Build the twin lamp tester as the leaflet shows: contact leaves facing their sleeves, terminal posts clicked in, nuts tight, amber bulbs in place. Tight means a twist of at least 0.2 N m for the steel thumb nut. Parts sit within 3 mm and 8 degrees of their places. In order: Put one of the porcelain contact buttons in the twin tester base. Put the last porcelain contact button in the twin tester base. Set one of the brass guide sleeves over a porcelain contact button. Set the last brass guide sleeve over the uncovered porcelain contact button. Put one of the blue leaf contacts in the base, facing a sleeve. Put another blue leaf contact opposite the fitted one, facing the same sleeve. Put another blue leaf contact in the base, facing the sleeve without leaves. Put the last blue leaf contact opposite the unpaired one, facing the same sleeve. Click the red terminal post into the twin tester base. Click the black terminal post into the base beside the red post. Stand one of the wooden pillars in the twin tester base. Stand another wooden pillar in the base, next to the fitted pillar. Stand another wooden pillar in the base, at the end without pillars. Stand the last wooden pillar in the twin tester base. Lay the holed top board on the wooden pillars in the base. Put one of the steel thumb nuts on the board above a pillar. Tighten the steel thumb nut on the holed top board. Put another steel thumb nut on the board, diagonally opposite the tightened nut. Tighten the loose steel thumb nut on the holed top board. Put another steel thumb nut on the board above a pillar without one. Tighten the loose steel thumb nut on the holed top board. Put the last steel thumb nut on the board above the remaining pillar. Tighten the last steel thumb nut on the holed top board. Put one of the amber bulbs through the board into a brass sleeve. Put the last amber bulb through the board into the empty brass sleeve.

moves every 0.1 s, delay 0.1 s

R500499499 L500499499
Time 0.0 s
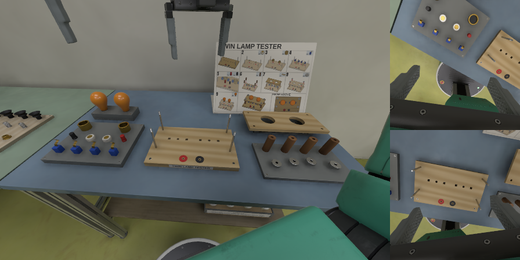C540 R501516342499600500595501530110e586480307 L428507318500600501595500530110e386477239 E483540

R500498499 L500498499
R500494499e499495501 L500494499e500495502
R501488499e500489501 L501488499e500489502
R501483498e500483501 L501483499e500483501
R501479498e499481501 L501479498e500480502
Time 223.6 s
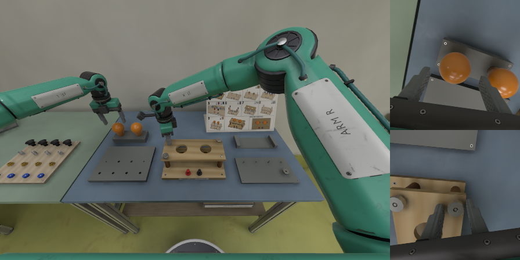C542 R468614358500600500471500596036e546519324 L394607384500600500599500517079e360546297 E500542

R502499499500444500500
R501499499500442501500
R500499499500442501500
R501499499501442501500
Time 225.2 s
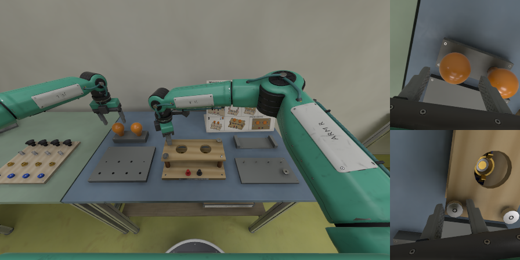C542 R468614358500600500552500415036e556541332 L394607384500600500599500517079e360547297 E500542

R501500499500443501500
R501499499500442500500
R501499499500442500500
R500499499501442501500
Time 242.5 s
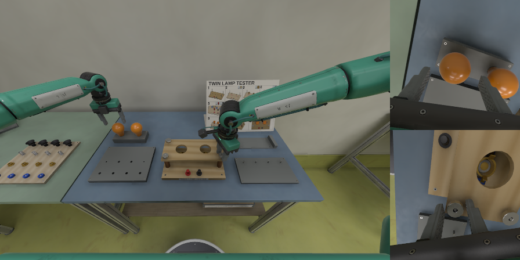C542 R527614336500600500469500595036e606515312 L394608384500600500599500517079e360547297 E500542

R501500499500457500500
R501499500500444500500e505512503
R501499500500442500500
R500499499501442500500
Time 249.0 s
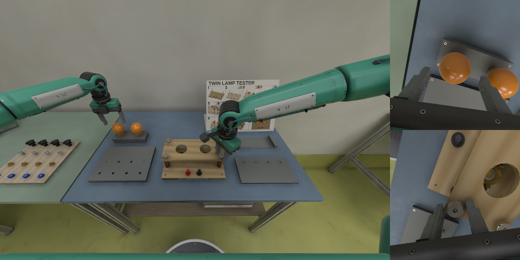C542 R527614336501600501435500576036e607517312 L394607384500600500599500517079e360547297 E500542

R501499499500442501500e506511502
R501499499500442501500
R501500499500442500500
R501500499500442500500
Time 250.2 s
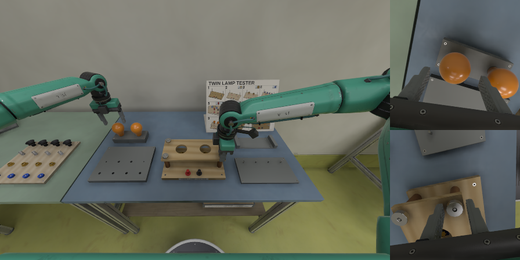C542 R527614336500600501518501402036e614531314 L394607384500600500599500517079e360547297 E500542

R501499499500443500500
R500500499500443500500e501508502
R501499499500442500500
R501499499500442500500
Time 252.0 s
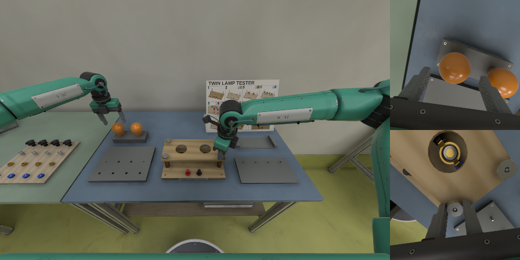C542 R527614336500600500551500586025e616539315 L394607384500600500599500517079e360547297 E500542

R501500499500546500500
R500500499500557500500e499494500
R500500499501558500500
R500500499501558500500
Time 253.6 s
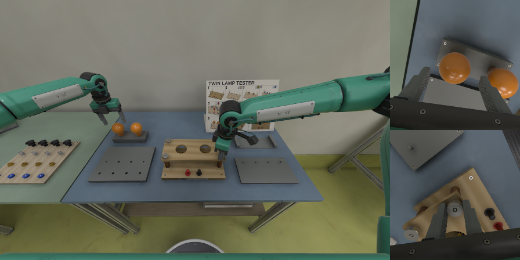C542 R527614336500600500450500413025e613529314 L394607384500600500599500517079e360547297 E500542

R500499498500558500500
R500499498500558500500
R500499498500558500500e495491499
R500499498500558500500
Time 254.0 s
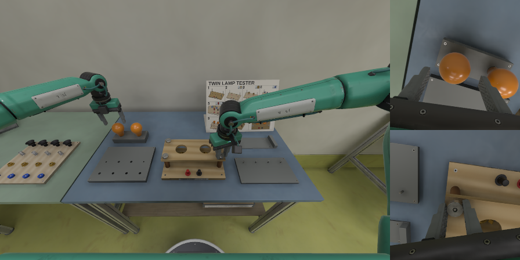C542 R527614336500600500401500489025e611524313 L394607384500600500599500517079e360547297 E500542

R500499498500558500500
R500499498500558500500e493490500
R500499498500558500500
R500499498500557500500
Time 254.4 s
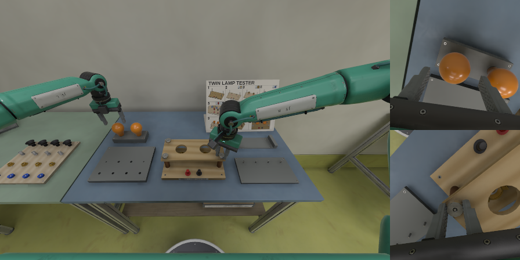C542 R527614336500600500425500567025e609520313 L394608384500600500599500517079e360547297 E500542

R500499498500554500511e492489499
R500499498500537500500
R501499499500514500500
R501499499500482500500
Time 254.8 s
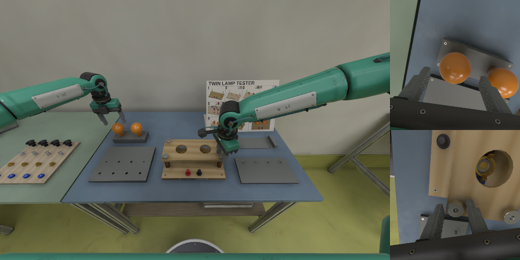C542 R527614336500600501469499595036e607516312 L394608384500600500599500517079e360547297 E500542

R501499500500456500500
R501500499500444500500
R501500499500442500500e505512503
R501499499500442500500
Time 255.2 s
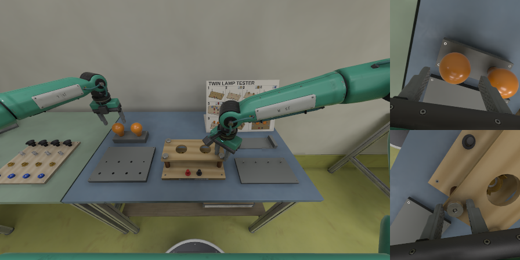C542 R527614336500600500414500552036e609521313 L394608384500600500599500517079e360547297 E500542

R501499499500442500500
R501500499500442500500e504511502
R501500499500442500500
R501499499500442500500
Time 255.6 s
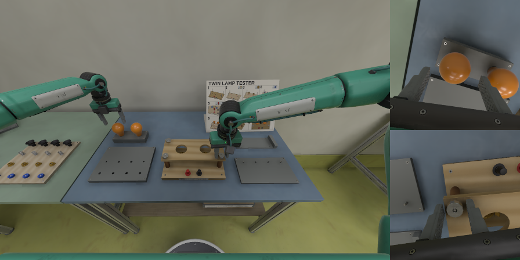C542 R527614336500600500402500482036e611524313 L394607384500600500599500517079e360547297 E500542

R501499499500442501500e503511502
R501500499500442501500
R500499499500442500500
R501499499500443500500e501508502
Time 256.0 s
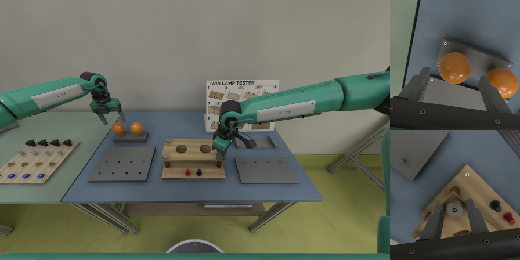C542 R527614336500600500457500410036e613529314 L394607384500600500599500517079e360547297 E500542

R501499500500443500500
R501499500500442500500
R501500499500442500500e501509502
R500500498500442500500
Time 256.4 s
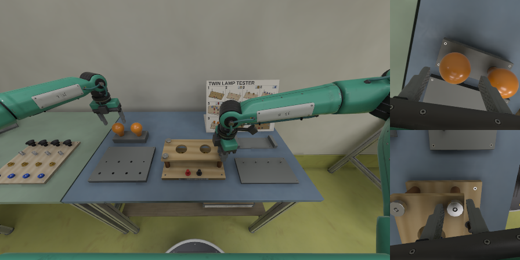C542 R527614336500600500528500404036e614531314 L394608384500600500599500517079e360547297 E500542

R500499499500442500500
R501499499500442500500e501507501
R501500499500442500500
R501499499500442500500
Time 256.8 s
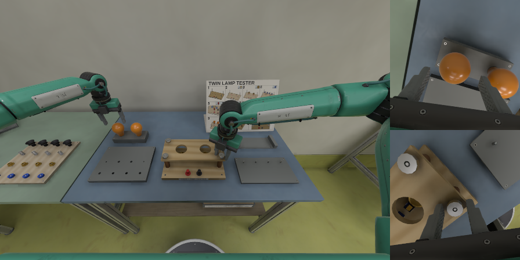C542 R527614336500600501594500466036e615534315 L394607384500600500599500517079e360547297 E500542

R501499499500442500500e501506501
R501499499500443500500
R501500499500443500500
R501500499500442500500e500505501
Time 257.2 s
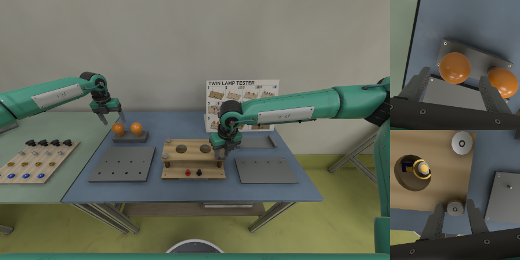C542 R527614336500600501589500546036e616537315 L394607384500600500599500517079e360547297 E500542

R501499500500445500480
R500499499500463499500
R500499499500487499467
R500500499500518500500
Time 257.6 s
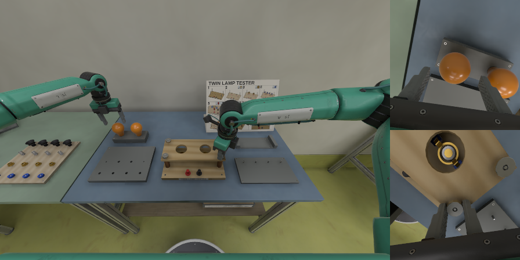C542 R527614336500600500553500585025e616538315 L394607384500600500599500517079e360547297 E500542

R500500499501543500500e500496500
R500500499501555500500
R500500499500557500500
R500499499500557501500e498495500
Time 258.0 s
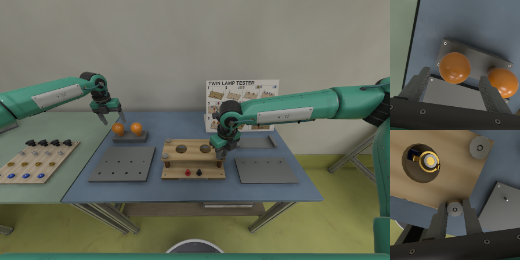C542 R527614336501600501595499531025e615537315 L394607384500600500599500517079e360547297 E500542

R500499499500557501500
R500499499500557500500
R501499499500557500500e497495500
R501499499501557500500
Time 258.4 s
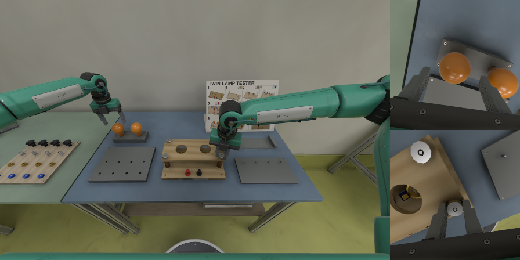C542 R527614336500600500588500452025e614534315 L394608384500600500599500517079e360547297 E500542

R501499499501557500500e498492499
R500499499501557500500
R500499499500557501500
R500499499500558501500e499493499
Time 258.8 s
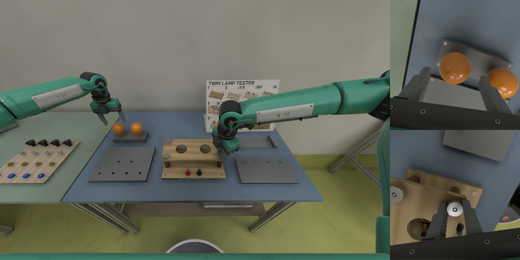C542 R527614336501600500534500406025e614532315 L394607384500600500599500517079e360547297 E500542

R501499499501557501500
R501499499501557500500
R501499499500557500500e496493500
R501499498500558500500
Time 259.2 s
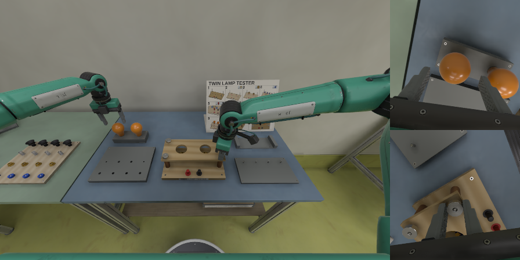C542 R527614336500600501455500411025e613529314 L394608384500600500599500517079e360547297 E500542

R500499498500557500500
R500499498500557500500e494492500
R500499498500557500500
R500499498500557500500e494490499
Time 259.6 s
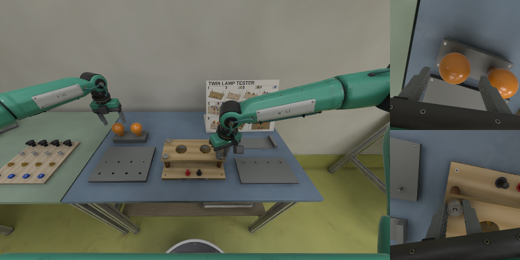C542 R527614336500600501402500482025e611525313 L394608384500600500599500517079e360547297 E500542

R500499499500554500500
R500499499500536500500
hold
hold
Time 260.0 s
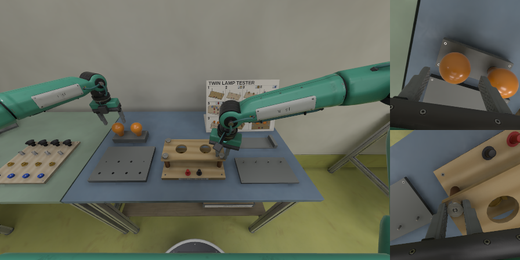C542 R527614336500600500406500533025e610522313 L394607384500600500599500517079e360547297 E500542

hold
hold
R501499499500522500500
R501499499500544500500e495492500
R501499499500554500500
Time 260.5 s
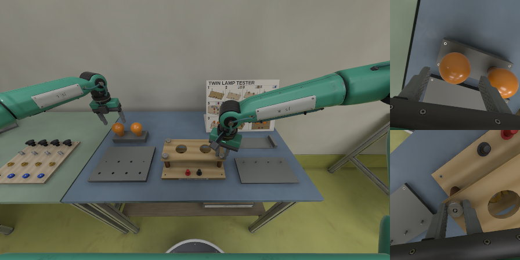C542 R527614336500600500414500551026e610522313 L394607384500600500599500517079e360547297 E500542

R501499499500551500500
R501499499500533500500
R501499499500514500500
hold
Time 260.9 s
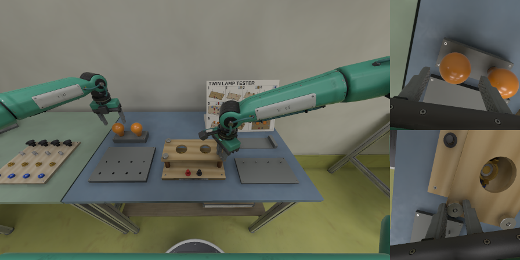C542 R527614336500600500456500590025e608518313 L394608384500600500599500517079e360547297 E500542

hold
R501499499500500500510
hold
hold
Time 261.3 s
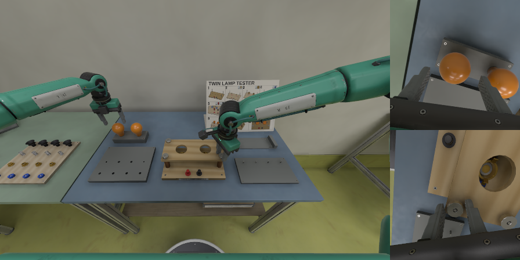C542 R527614336500600500457500590035e608518313 L394608384500600500599500517079e360547297 E500542

hold
R501498499
R502490499e500493496
R505481499500500500505e504490492
R518476499
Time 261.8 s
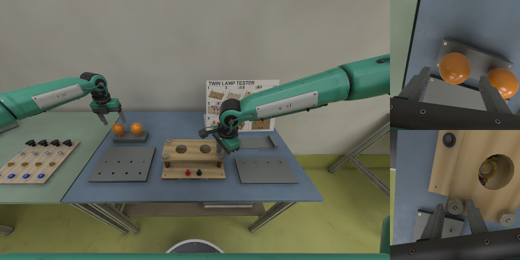C542 R528611336500600500457500590035e608517312 L394608384500600500599500517079e360547297 E500542

R534475500500500500504
R545476501
R548478501500500500505
R549479500
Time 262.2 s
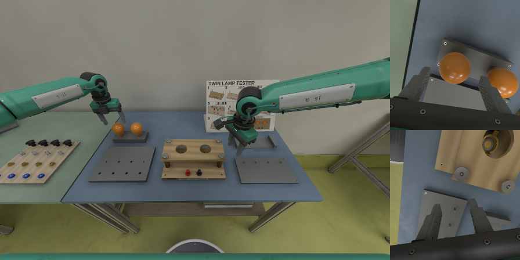C542 R544600336500600500457499590049e624515299 L394607384500600500599500517079e360547297 E500542

R549480500500500500504e535505465 L500500499
R548480501e532508466 L500505499
R548480501500500499504e533520469 L500511499
R548480501e530524471 L501518499
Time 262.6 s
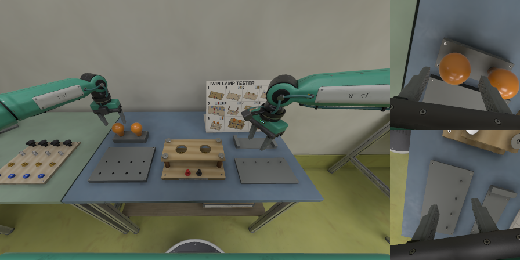C542 R561593337499600501457499590057e636517287 L394609384500600500599500517079e360547297 E500542

R545483501500500499503e524518472 L501521499
R535489501 L501519499
R524496500 L500513499501500500500
R512499500 L500506499
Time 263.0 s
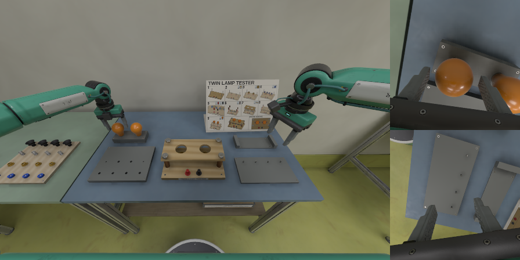C542 R578587337499600501457499590060e646525275 L394617384500600500599500517079e360550298 E500542

hold
hold
L500499499500500500475
hold
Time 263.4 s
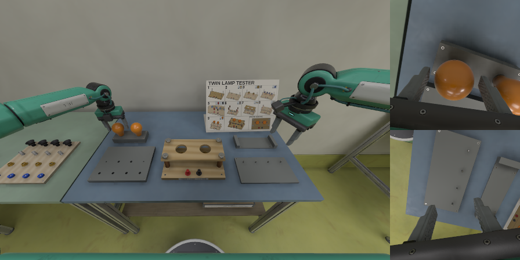C542 R580587337500600501456500590060e648526273 L394618384500600500599500517079e360551298 E500542

hold
hold
hold
L500499499500500500493
L500499499500500500504
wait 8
R499499499 L500488499
L500477499
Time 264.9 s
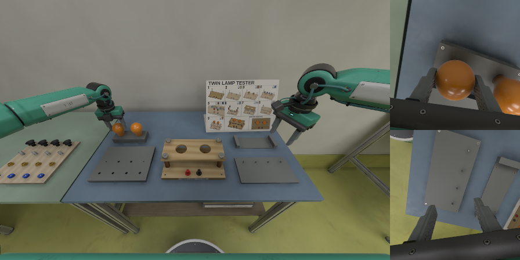C542 R580587337500600501457500590060e647526273 L394618384500600500599500517058e360550298 E500542

L500465499
L500459499
L500451499500501500500e503480499
L502446498500502500500
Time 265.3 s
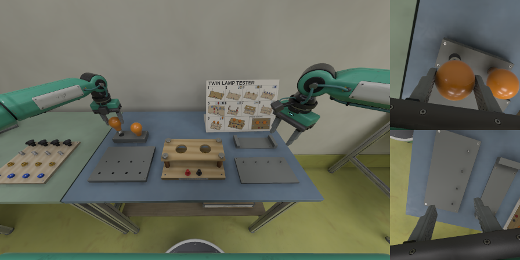C542 R579587337500600501457500590060e647526273 L394603384500600500599500516058e360544297 E500542

L507444497500502500500
L516448494500502500500
L530462490500502501500
L544477485500502500500
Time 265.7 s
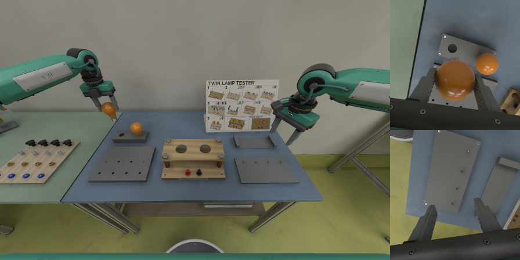C542 R579587337500600501457500590060e647526273 L397584383500600501599500514058e361538297 E500542

L551492483500502500500e511492510
L553501482500502500500e512493511
L554505482500502500500e514495513
L554506481e516498516
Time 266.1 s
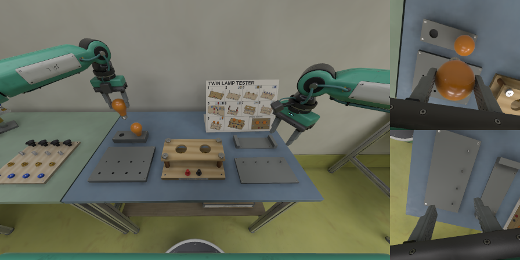C542 R579587337500600501457500590060e647526273 L417579377499600501599501511058e365534300 E500542

L553506482499502499500e518497517
L553506482e520497518
L553507482500502499500e523496519
L554507481
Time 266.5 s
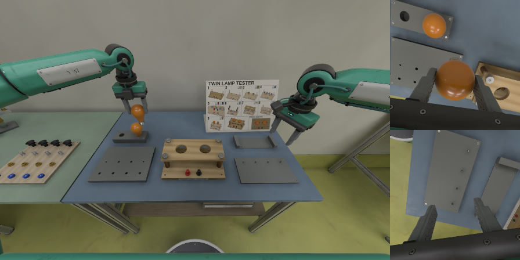C542 R579587337500600501457500590060e647526273 L442582369500600500600500508058e374532308 E500542

L553506482500502500500
L553506482500502500500
L553506482e533496520
L553506482500502499500e535495519
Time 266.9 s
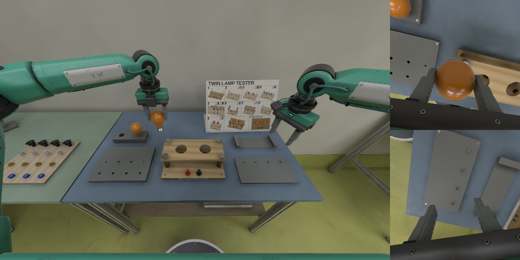C542 R579587337500600501457500590060e647526273 L461585362499600501600501506058e382531314 E500542

L553506482
L553506482500502500500
L553506482
L553506482500502499500
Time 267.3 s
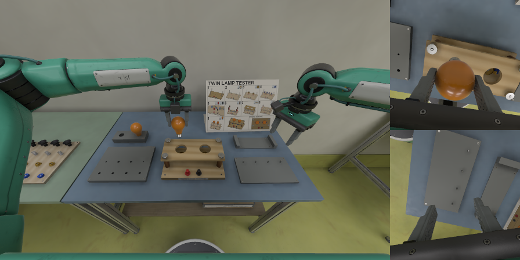C542 R579587337500600501457500590060e647526273 L484588355499600501600501504058e398529322 E500542

L552507482500502499500e544500514
L548508483e542499511
L534512488501501500500
L518514493
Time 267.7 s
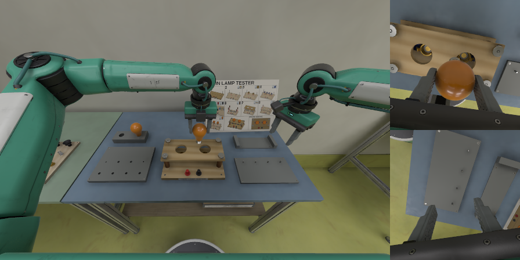C542 R579588337500600501457499590060e647526273 L508592348499600501600501501058e419529328 E500542

L505510497500501499500
hold
hold
hold
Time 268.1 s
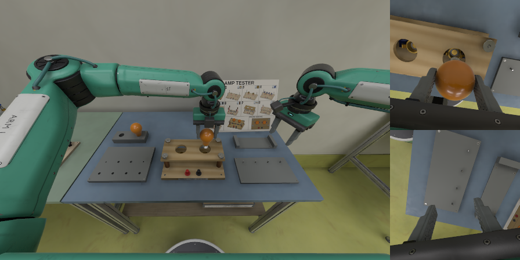C542 R579587337500600501457500590060e647526273 L511595347500600501600500500058e420531329 E500542

L499507499
L498516500
R499499499 L498522500
L498522500
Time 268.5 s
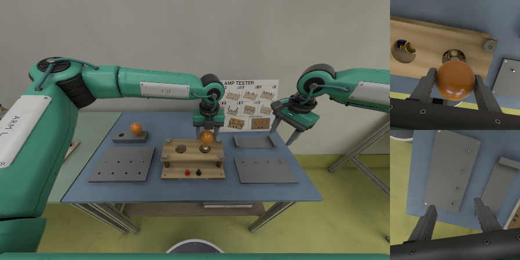C542 R579587337500600501457499590060e647526273 L510600347500600501600500500058e420534330 E500542

L499517499
L499511499
L499507499
L499508499
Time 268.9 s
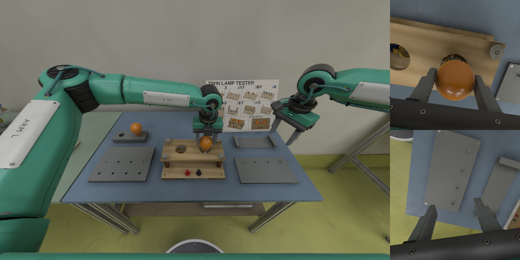C542 R579587337500600501457500590060e647526273 L510606347500600501600500500058e420537330 E500542

L499509499
L499510499
L499509499
L499508499
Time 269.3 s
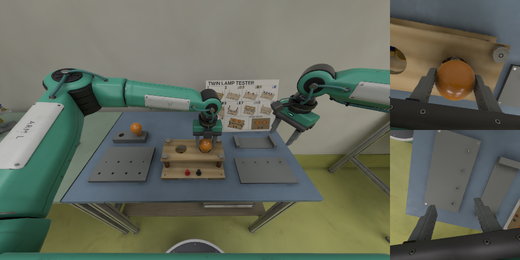C542 R579587337500600501457499590060e647526273 L510610347500600501600500500058e420539331 E500542

hold
L499501499
hold
hold
L499501499500500500513
